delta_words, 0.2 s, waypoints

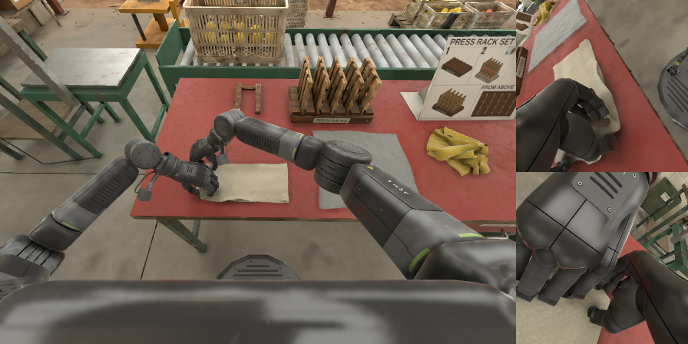R -178 587 380, 0 100 0, -100 0 -1, 28, tips 15 25 124, 21 69 125, 4 68 125, -13 68 122, -27 71 110. L -177 585 283, 0 100 0, -100 0 -2, 29, tips 15 -25 124, 21 -69 125, 4 -68 125, -12 -69 121, -28 -70 109. Base. Head 0 57. Camera 1415, 0 85 53, 100 0 0

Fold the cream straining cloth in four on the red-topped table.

R right 1 tipaway 0 close 1t500500500i500500500m500500500r500500500l500500500 L right 2 close 1t500500500i500500500m500500500r500500500l500500500 B500500500 E501500
